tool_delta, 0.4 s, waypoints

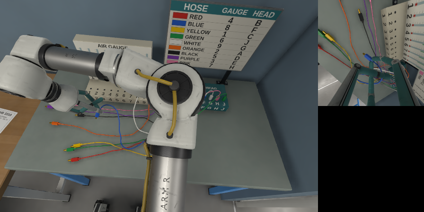R -211 558 320, 31 92 26, 72 -40 57, 35, tips 0 53 154, 8 5 200, -7 5 200. Base. Camera 692, 5 84 54, 100 -6 0

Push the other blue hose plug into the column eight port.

R518617561443523471485t500500500i490500497m511498497 B500501500
